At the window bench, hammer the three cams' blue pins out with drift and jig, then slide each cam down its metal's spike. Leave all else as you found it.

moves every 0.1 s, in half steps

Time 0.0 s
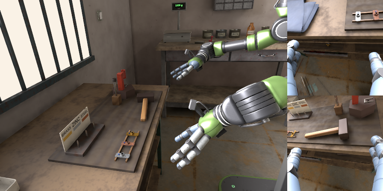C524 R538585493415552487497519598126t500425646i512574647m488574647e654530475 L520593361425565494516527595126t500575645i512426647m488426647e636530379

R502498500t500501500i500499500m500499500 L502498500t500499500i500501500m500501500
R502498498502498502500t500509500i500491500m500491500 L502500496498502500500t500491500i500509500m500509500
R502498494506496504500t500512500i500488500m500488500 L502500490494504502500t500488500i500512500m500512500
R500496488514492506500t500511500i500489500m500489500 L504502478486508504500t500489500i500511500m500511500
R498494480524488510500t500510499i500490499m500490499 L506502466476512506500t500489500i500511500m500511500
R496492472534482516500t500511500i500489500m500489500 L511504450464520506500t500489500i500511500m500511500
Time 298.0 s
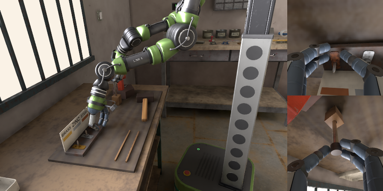C524 R456584493472591471571499430019t500482645i512518646m488517646e559507533 L446613426490599514459509409022t500520645i512481646m488480646e537530459

Rt500494500i500506500m500506500 Lt500507501m500496501
Ri500504500 Lt500505501m500499501
Ri500503500
Rt500498500
Lt500503501
hold
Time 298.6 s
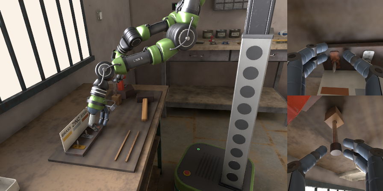C524 R456584493472591471571499430030t500476645i512523646m488523646e558507533 L446613427490599514459509409028t500524645i512478646m488478647e537530459

hold
R502484500 L510492500
R502468500 L520482496t500502501
R504446500 L536468492t500501501
R512430504500502502500t500496500i500505500m500505500 L552454493t500503500i500495501m500495500
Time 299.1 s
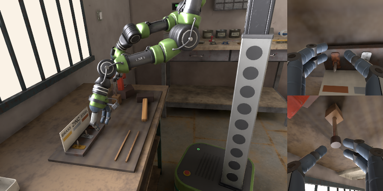C524 R455579493472591471571500429030t500476645i512523646m488523646e560508533 L449610426490599514459509409031t500526646i512478646m488478647e541531459

R536424514496502508500t500493500i500508500m500508500 L568436503498500506500t500506499i500492500m500491499
R562426525494500516500i500507500 L582422515498500510500m500492500
R588434537490500522500 L588412531496500514500
R596442541490500524500t500498500 L588410541494502518500m500498500
R582456535490500522500 L582414547494502518500
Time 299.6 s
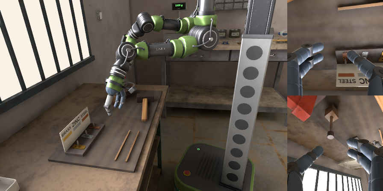C524 R469564499460585466570505429045t500469645i512530647m488531646e578523542 L465593430482598511458502409044t500532645i512470646m488470647e562533466

R558470525494500516500 L572422543494500518500
R532484512 L554440533496500514500
L536460522498500510500
L520478512
hold
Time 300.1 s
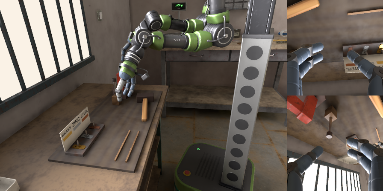C524 R474561501456583465570507429045t500468645i512530647m488531646e588527546 L474583436474596508458497409045t500532645i512470646m488470647e579532471

hold
hold
hold
hold
hold
